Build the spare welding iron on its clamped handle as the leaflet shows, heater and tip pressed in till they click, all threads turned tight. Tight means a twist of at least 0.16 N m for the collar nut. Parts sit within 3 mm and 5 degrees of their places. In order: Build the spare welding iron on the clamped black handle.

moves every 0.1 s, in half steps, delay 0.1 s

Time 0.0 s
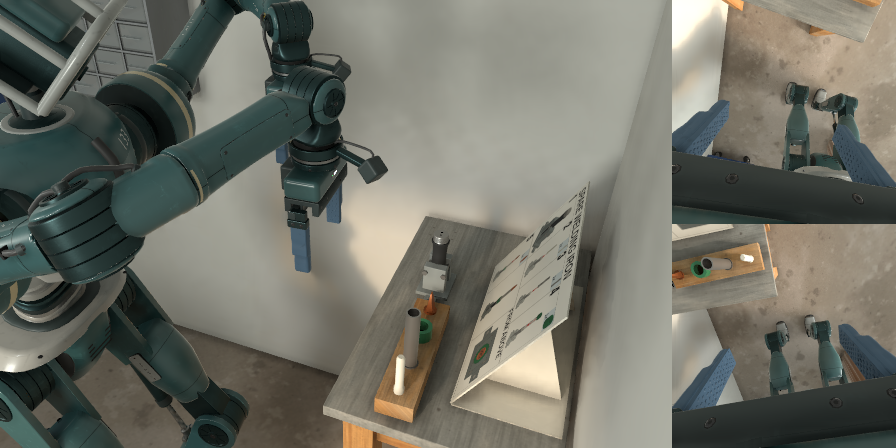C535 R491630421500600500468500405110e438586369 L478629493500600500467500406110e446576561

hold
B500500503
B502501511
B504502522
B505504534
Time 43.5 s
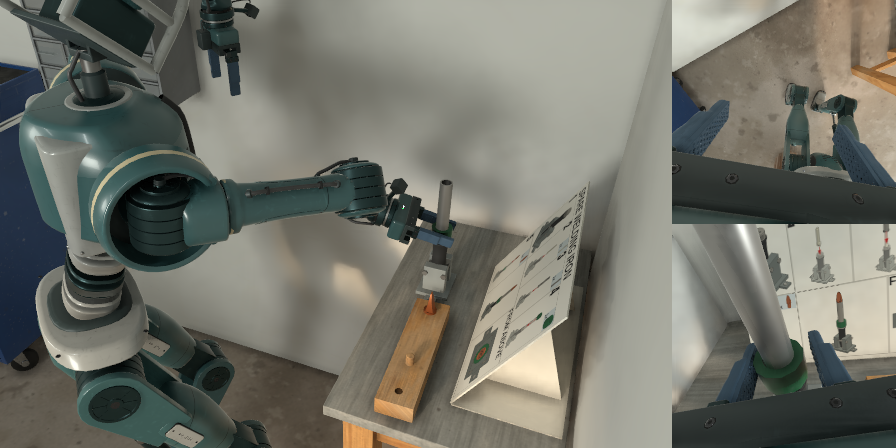C535 R558690509594527479478500402050e506631459 L436629566500600500548500412110e364576587

R512500516
R484500522
R463500517
R450500520
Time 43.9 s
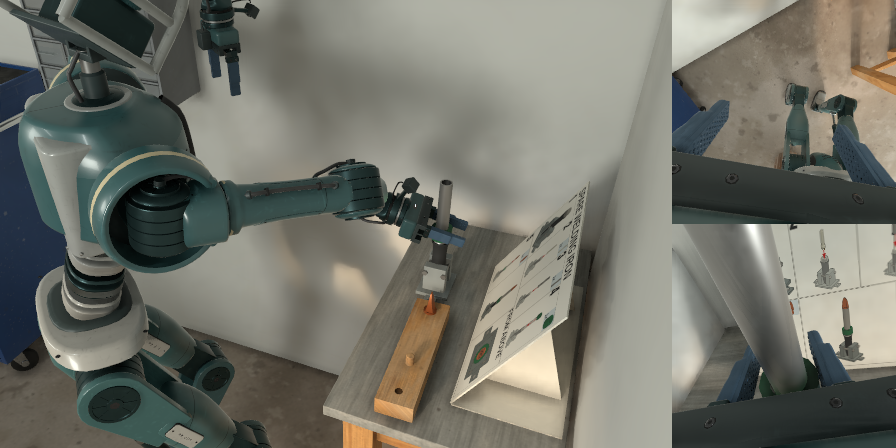C535 R562690509594526477476500403049e505632461 L436629565500600500548500412110e364576587

R452502513
R467502502
R484500495500500500489
R497498492
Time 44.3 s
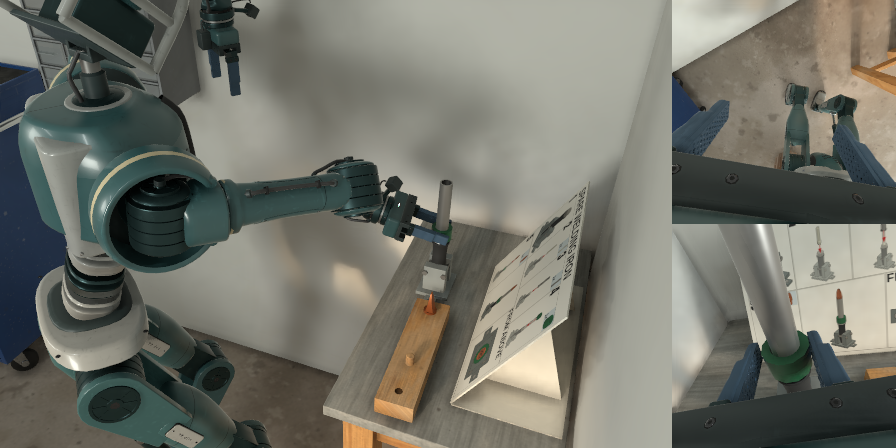C535 R554690511594527478477500403049e504632462 L436629566500600500548500412110e364576587

hold
hold
R500500497500504500500
R499500496500512500494
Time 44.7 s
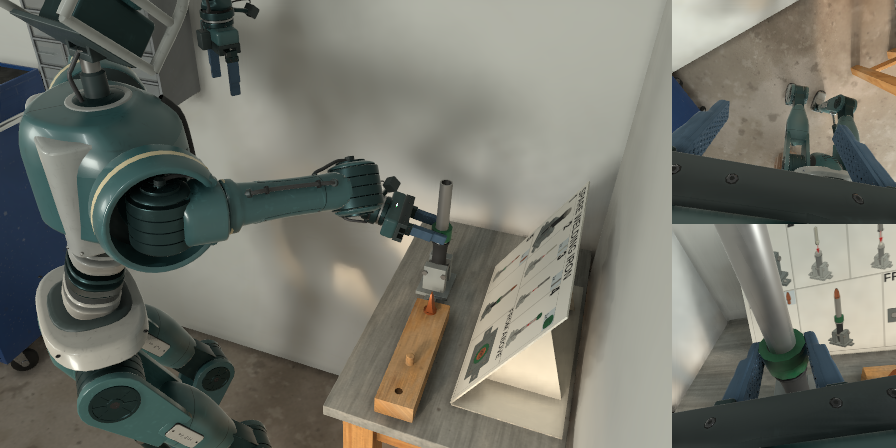C535 R553690511594527477477500403042e504632462 L436629566500600500548500412110e364576587

R501500494500518500500
R501500494501524502500
R501500494501522502500
R502500493
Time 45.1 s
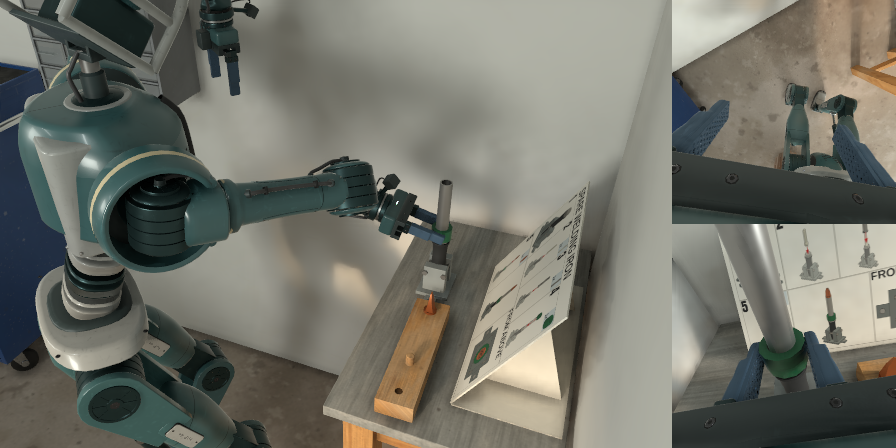C535 R553690510591527468467500406043e502633465 L436629566500600500548500412110e364576587

R501500494
hold
hold
R500500500500500500500
hold
hold
hold
R500500500500500500513
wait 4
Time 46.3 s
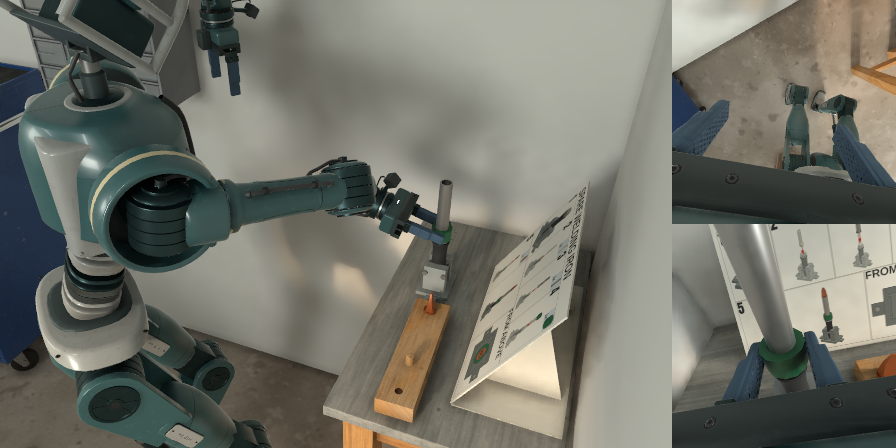C535 R553690510590528466465500407043e501634466 L436629566500600500548500412110e364576587

hold
R500500500
hold
R497500500500500500505
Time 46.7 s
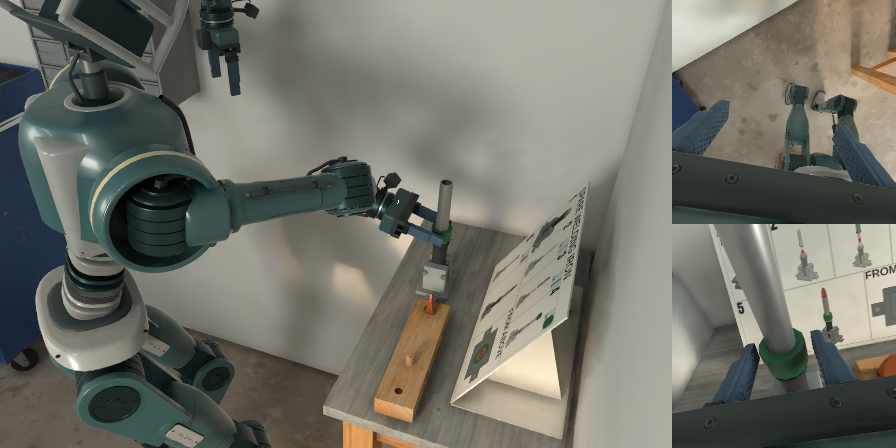C535 R553690510590528466464500407056e501634466 L436629566500600500548500412110e364576587

R491498502500504500500
R481496504
R458492511e492488519
R444492515502502503481e490478520
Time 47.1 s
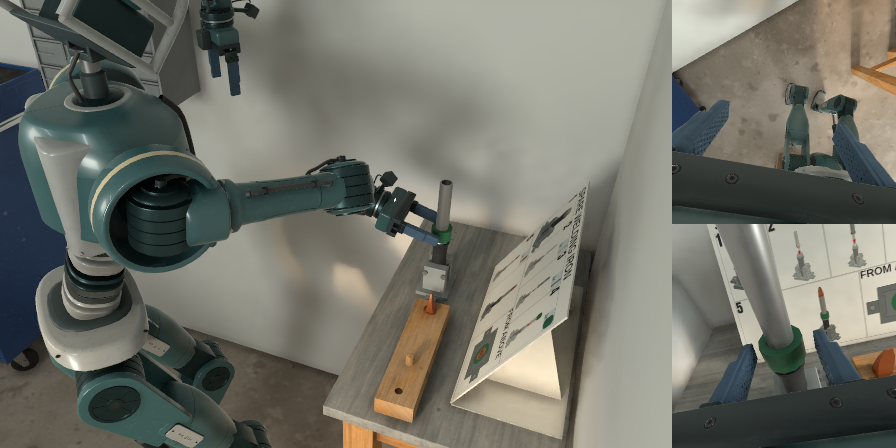C535 R550690511589528464463500407061e501634467 L436629566500600500548500412110e364576587

R439496505506502515500
R446504491510500527500
R465508476513500530500
R477510470515500534500
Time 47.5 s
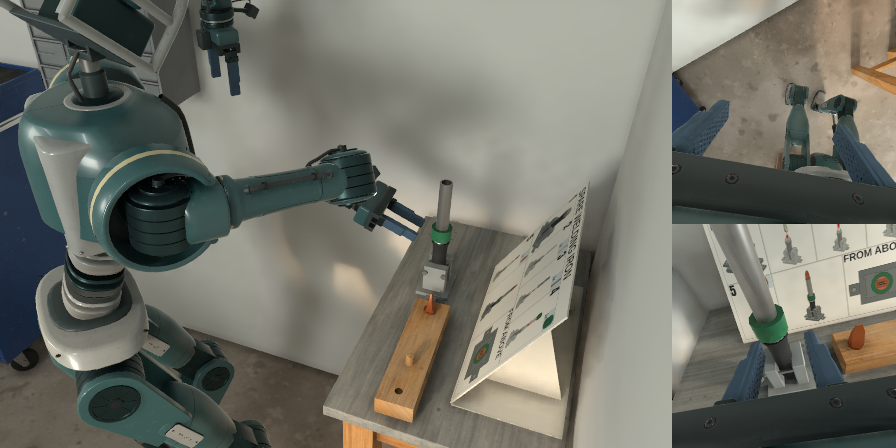C535 R538689511585540466463500407042e502629467 L436629566500600500548500412110e364576587

R487512465515500536500
R490512463513498535500
R493514460513498535500
R496514461513500535500
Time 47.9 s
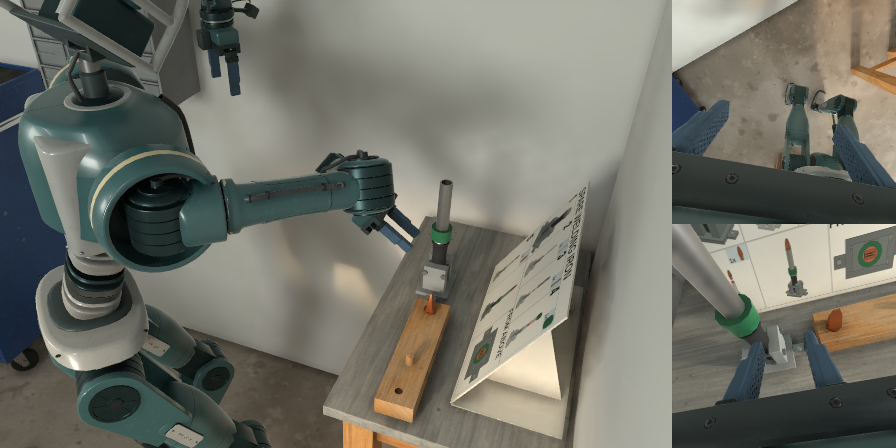C535 R535692504572563472463500407042e509626454 L436629566500600500548500412110e364576587

R500512460513500535500
R502512459513500535500
R505512456513500535500
R508514457513498535500
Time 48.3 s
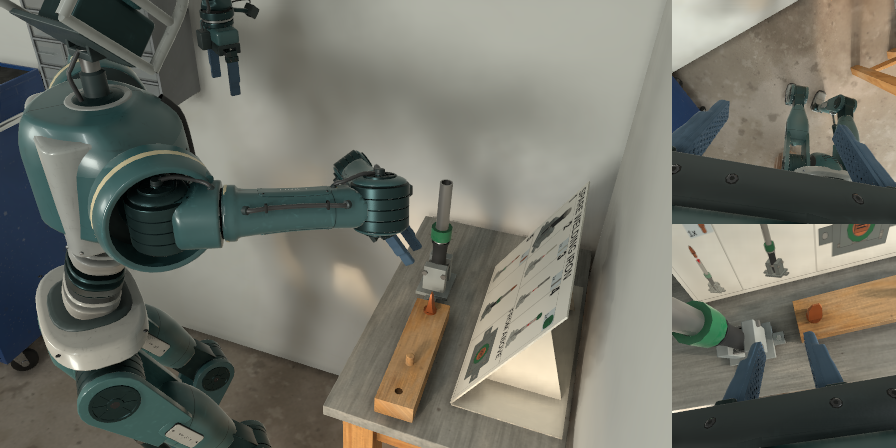C535 R535694495554582479463500407042e513624438 L436629566500600500548500412110e364576587

R513514453513498535500
R514512452513500535500
R515510456512500533500
R514508462511498529500
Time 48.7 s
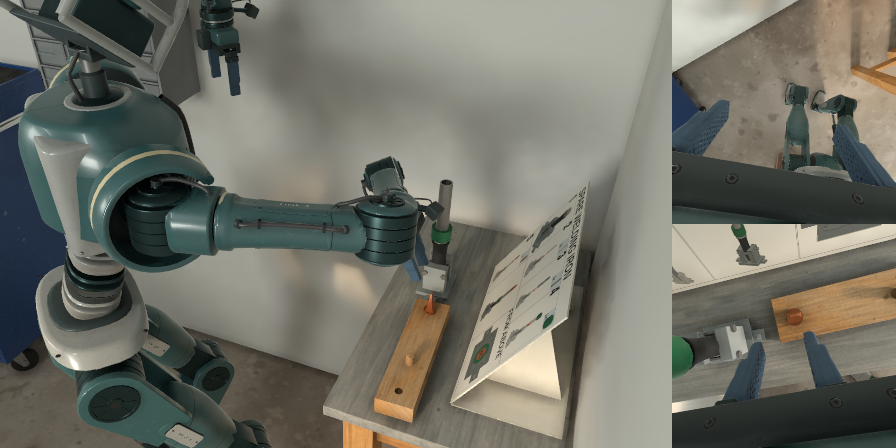C535 R537697486531594488464500407042e514624422 L436629566500600500548500412110e364576587

R513506473507500520500
R507504482504500512500
R502502493
R500500497501500502500
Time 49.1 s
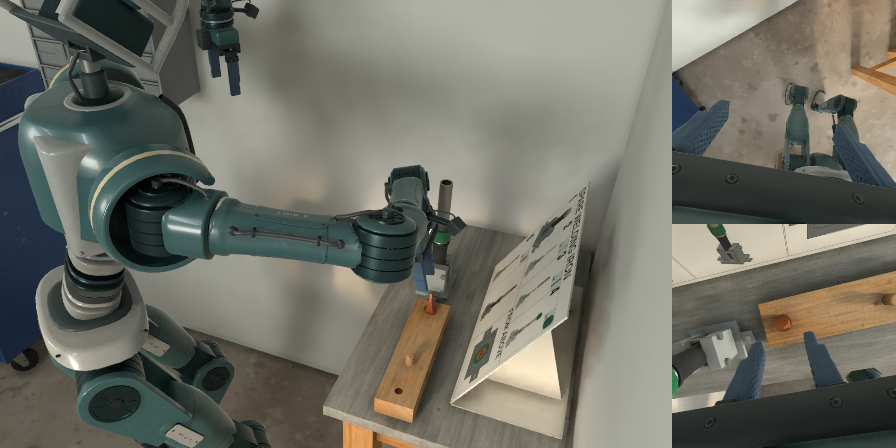C535 R539698481519598493464500407042e513625414 L436629566500600500548500412110e364576587

hold
R500500500
R502502499
R503510500
R506522501
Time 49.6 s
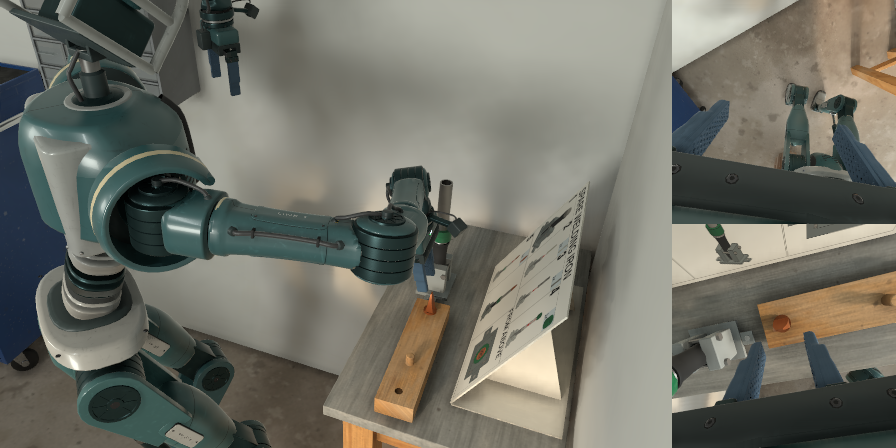C535 R540698480519598493464501407042e513625413 L436629566500600500548500412110e364576587

R508540501
R511552502
R510558500497502500500
R510552497
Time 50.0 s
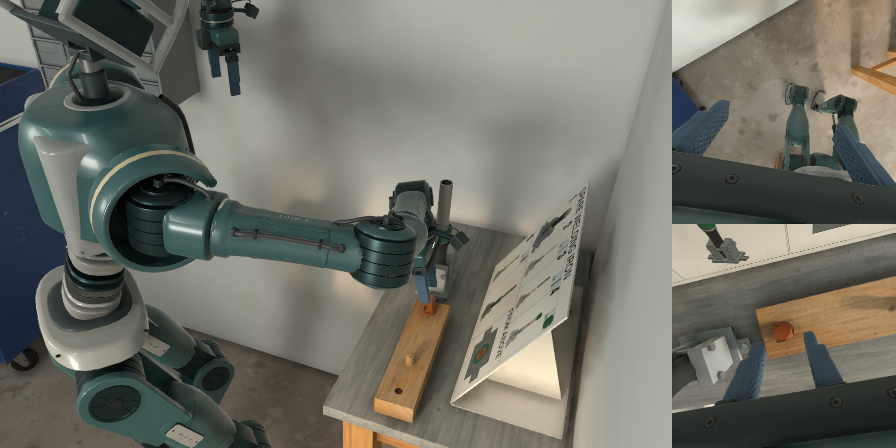C535 R542707481518598493464500407042e513629415 L436629566500600500548500412110e364576587

R507540500500500500500
R506526498
R502512499
hold
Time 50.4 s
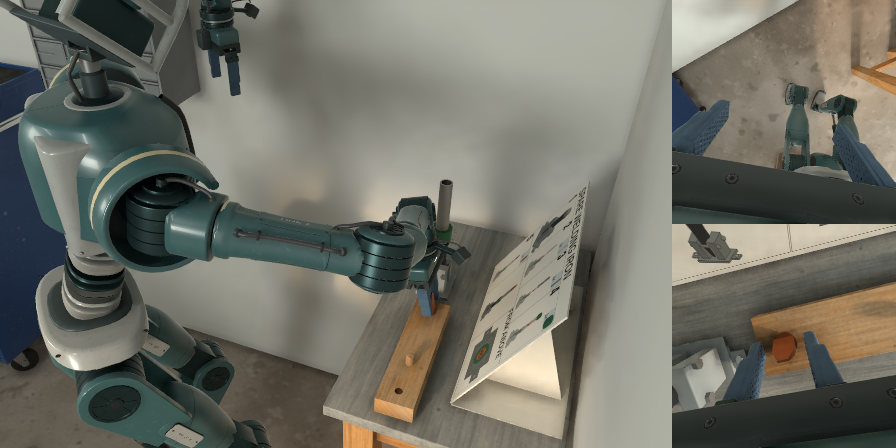C535 R543714480518598492464500407042e513633417 L436629566500600500548500412110e364576587

R500500500
R500500500500500500460
R500500500500500500460
R500500500500500500460
hold
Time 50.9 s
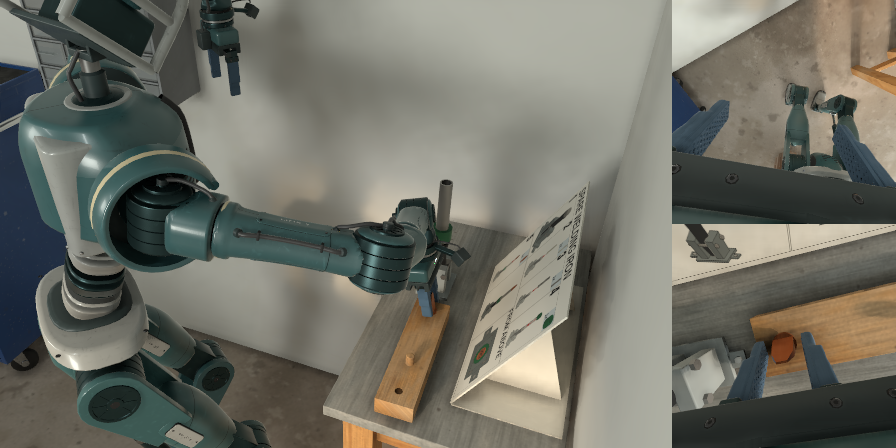C535 R543715480518598492464500407032e513633417 L436629566500600500548500412110e364576587

hold
hold
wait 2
R500490500
R500478500
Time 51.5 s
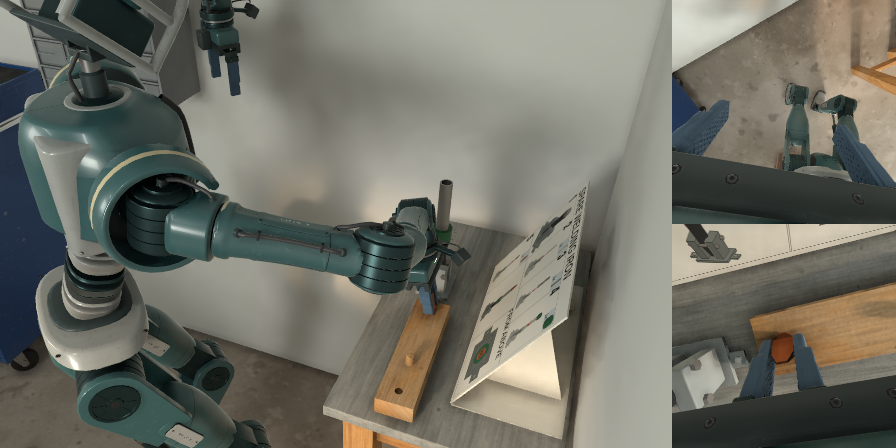C535 R543715480518598492464500407020e513633417 L436629566500600500548500412110e364576587

R500458500
R501440502
R502422506
R502410513
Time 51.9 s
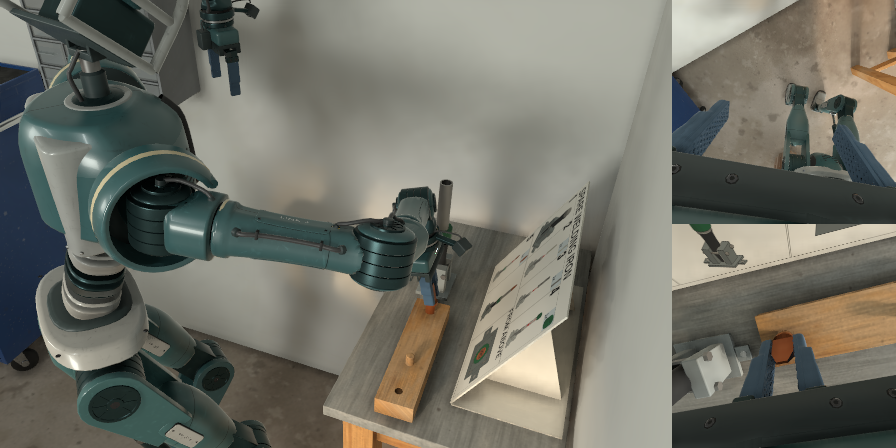C535 R543707480519598492464500407020e513630416 L436629566500600500548500412110e364576587

R504402519
R506400525
R506400528
R507398530
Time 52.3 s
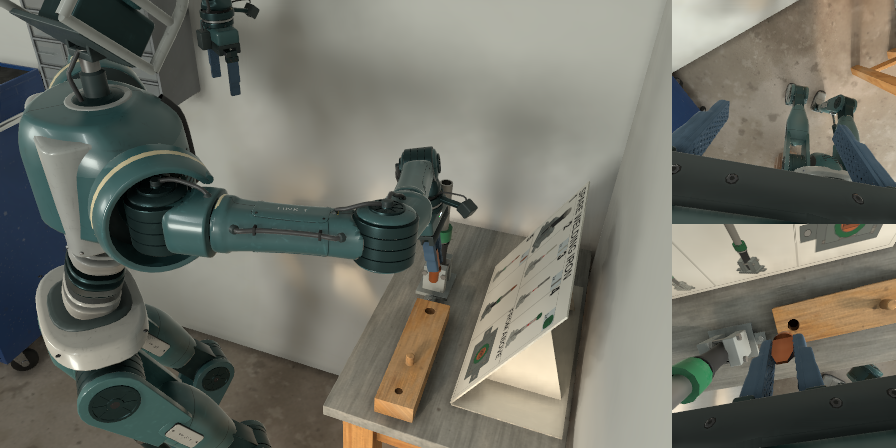C535 R544688484519598492464500407020e514622417 L436629566500600500548500412110e364576587

R507398530500502500500
R506400528
R506398528
R507400530e493448538
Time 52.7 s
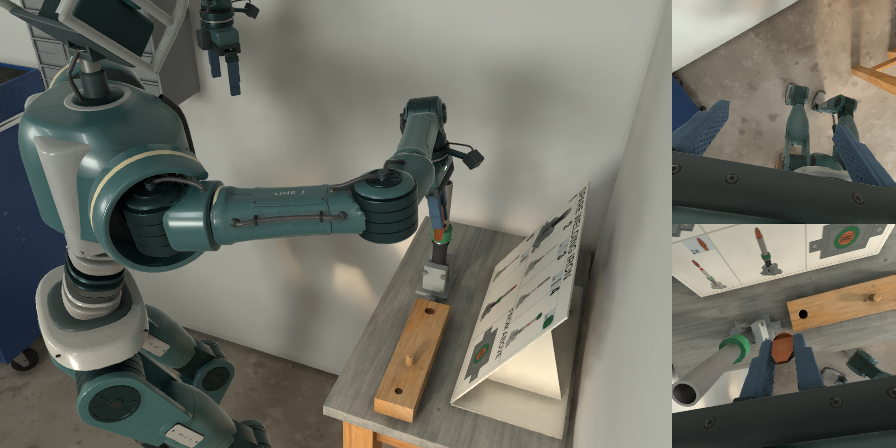C535 R545666490518598492463500407020e514613422 L436629566500600500548500412110e364576587

R509400536
R511406542
R516428558
R518460571502502499500
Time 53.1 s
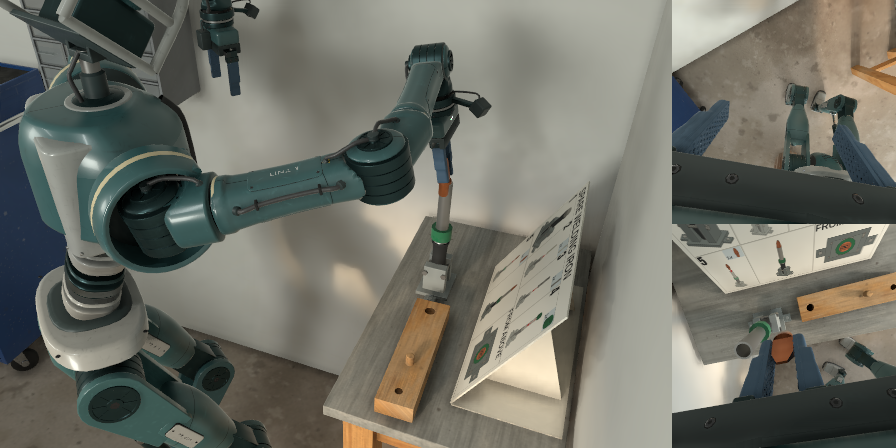C535 R548646497518598492463500407020e512603432 L436629566500600500548500412110e364576587

R516500565
R513528548
R510536523
R503528508
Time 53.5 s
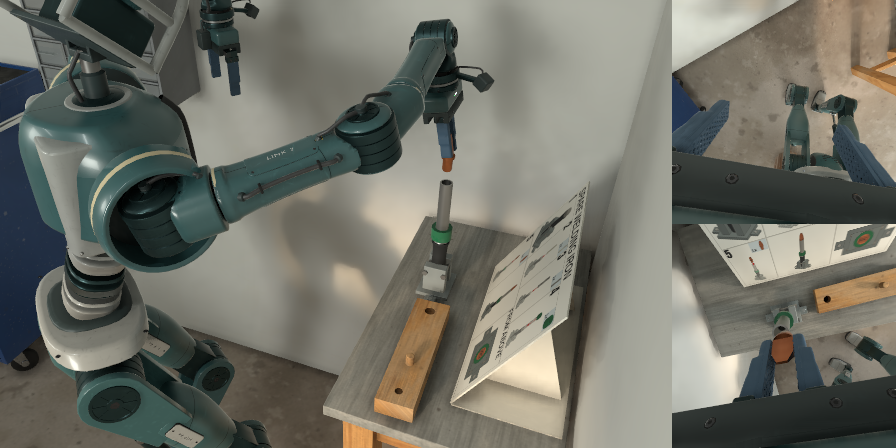C535 R551643510518598493462500407020e509602447 L436629566500600500548500412110e364576587

R500514500
hold
hold
hold
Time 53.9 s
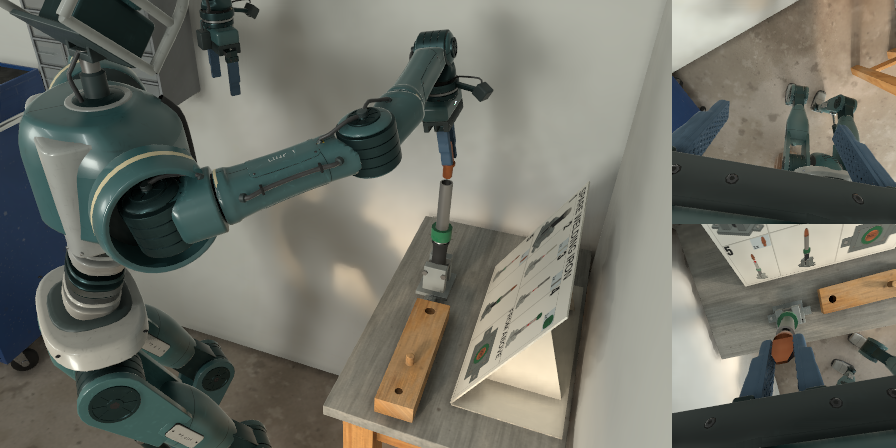C535 R551647511519598493462501407020e509604447 L436629566500600500548500412110e364576587

R500502500
R501506502500498500500
R501510502
R500510500
R500510500
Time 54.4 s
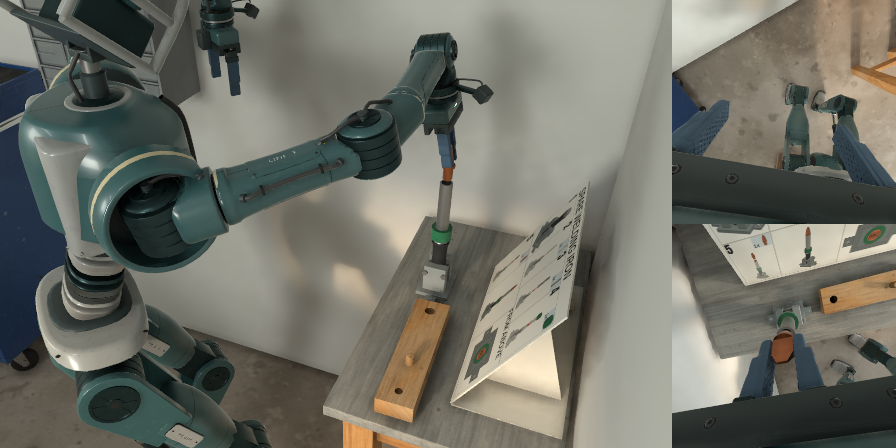C535 R551649511519598493463500407020e509604447 L436629566500600500548500412110e364576587

R500510500
R500512500
R500512500
R500510500
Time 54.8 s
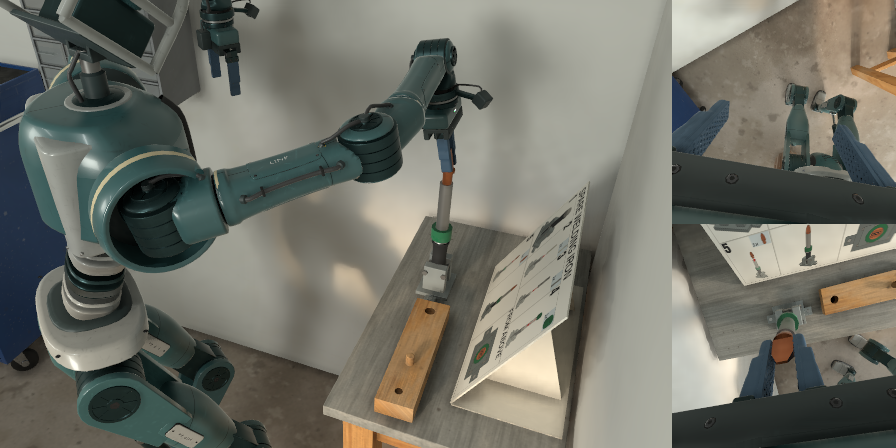C535 R551651511519598493463500407020e510605447 L436629566500600500548500412110e364576587

R500510500
R500512500
R500512500
R500514500
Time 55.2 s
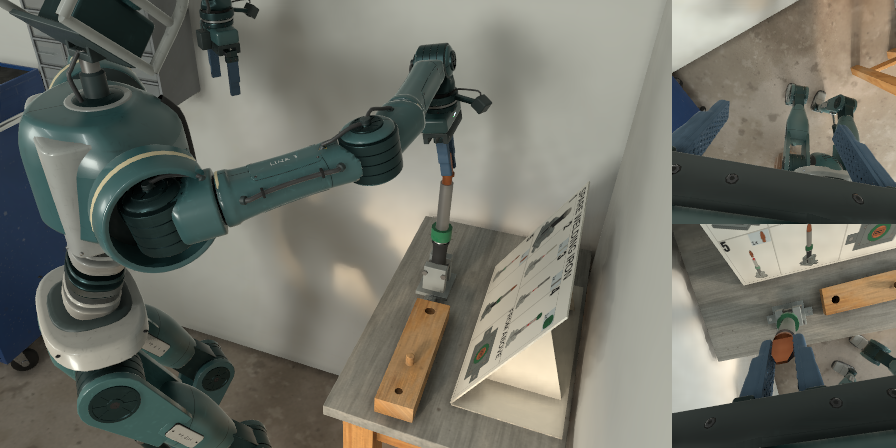C535 R551653511519598493463501407020e510606447 L436629566500600500548500412110e364576587

R500518500
R502516499
R502516499
R503520500
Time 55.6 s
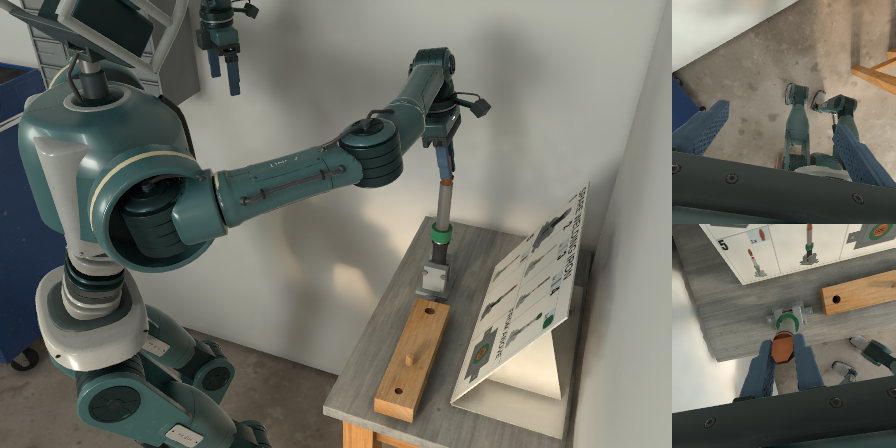C535 R551655511519598493463501407020e510607447 L435629566500600500548500412110e364576587

R503524500
R503526500
R503524500
R502522499
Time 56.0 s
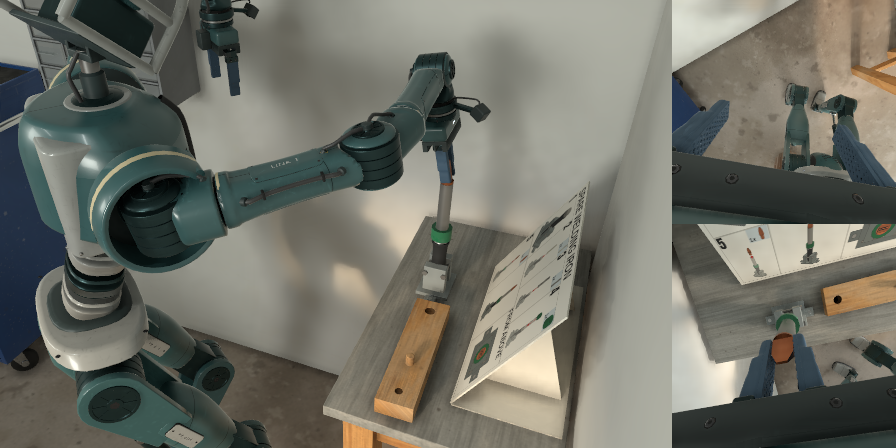C535 R551658511519598493463501407020e510608447 L436629566500600500548500412110e364576587

R502524499
R503530500
R503534500
R503502500
hold
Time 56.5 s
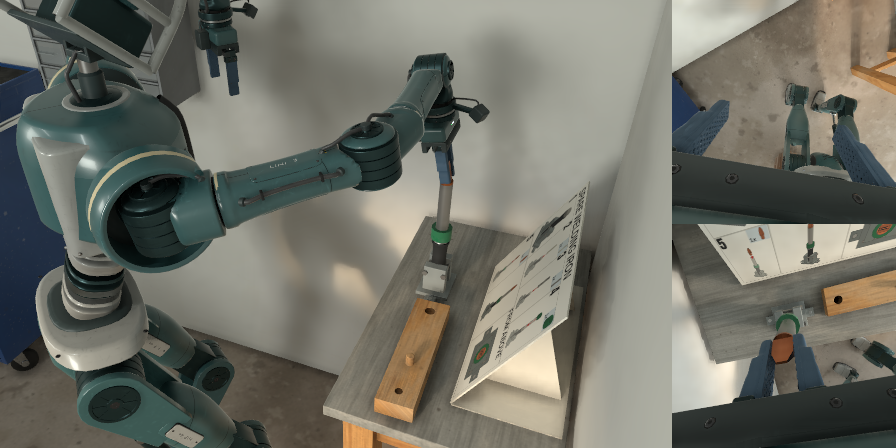C535 R551658511520598493463501407020e511609446 L435628565500600500548500412110e364576587

hold
hold
hold
hold
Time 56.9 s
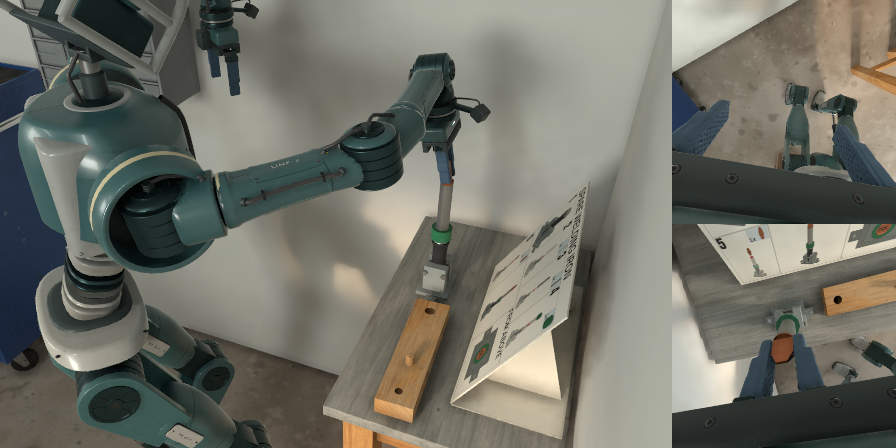C535 R551658511519598493463500407020e510609447 L436629566500600500548500412110e364576587

R500498500
R500496500
R500494500
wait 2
R500500500500500500513
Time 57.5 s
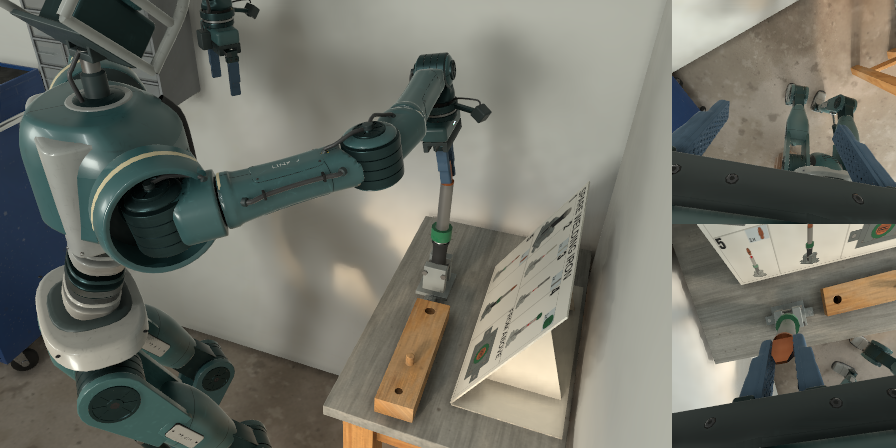C535 R551658511519598493463500407020e510608447 L436629566500600500548500412110e364576587

R500502500
hold
R498504501500500500540
R496496501500500500540
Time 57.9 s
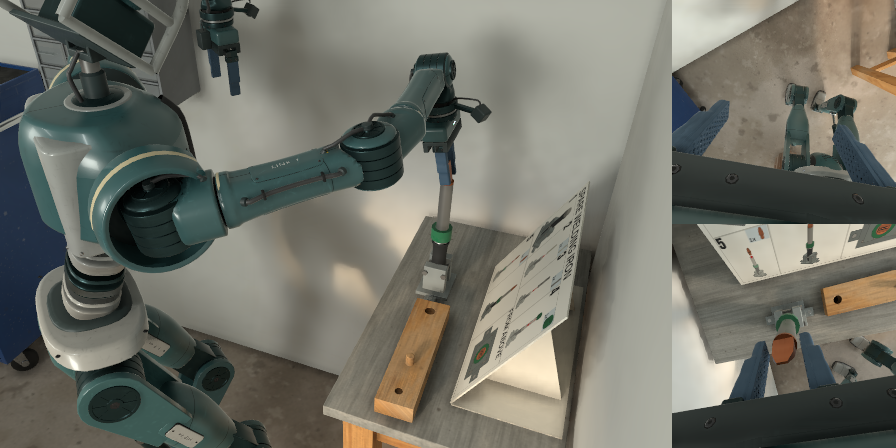C535 R551658511519598493463500407038e510609447 L436629566500600500548500412110e364576587

R490486503500500500538
R480472507
R470464513499500498500
R451456521498500497500
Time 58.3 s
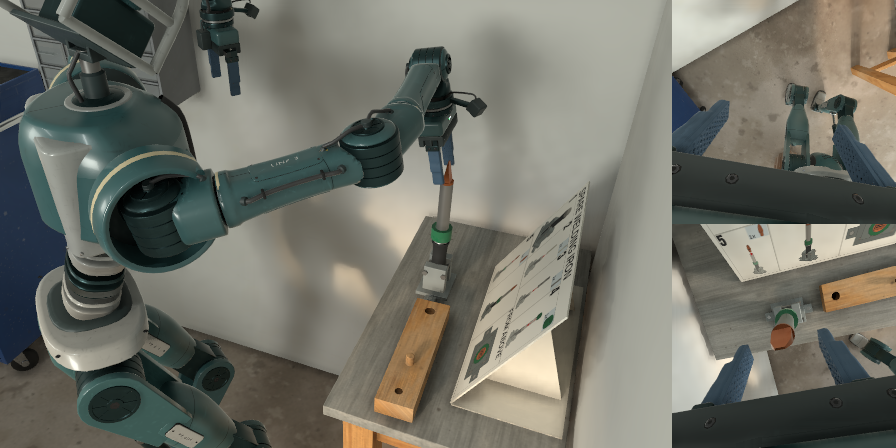C535 R549654512519598493463501407074e510607447 L436629566500600500548500412110e364576587

R436458528496500495500
R425466530497500492500
R425474530496500491500
R433480527497500492500
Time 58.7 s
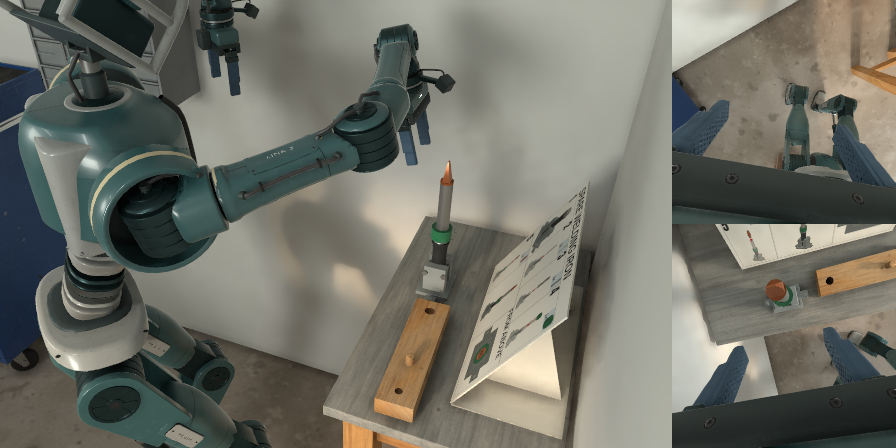C535 R535646518523597491463500407080e508602449 L436629566500600500548500412110e364576587

R447484522498500494500
R464490515498500497500
R477494510
hold
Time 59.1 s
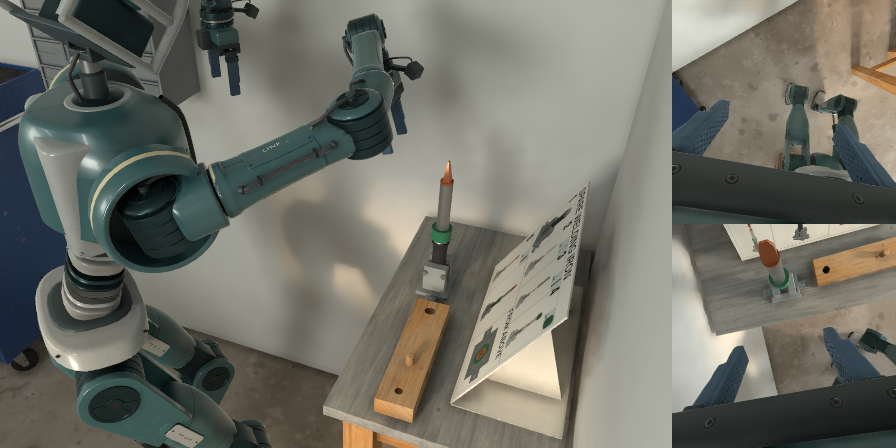C535 R525643522527596489463500407080e506599453 L436629566500600500548500412110e364576587

R498500501500500500500
hold
hold
hold
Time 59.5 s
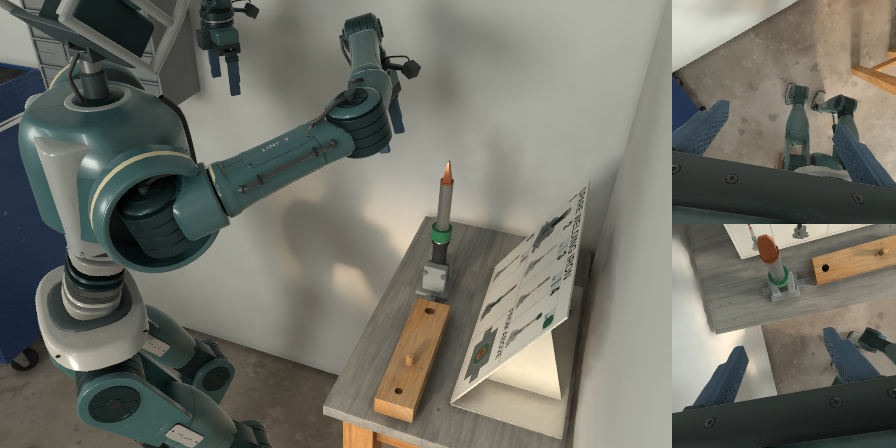C535 R524643522527596489463500407080e506599454 L436629566500600500548500412110e364576587

hold
hold
hold
hold
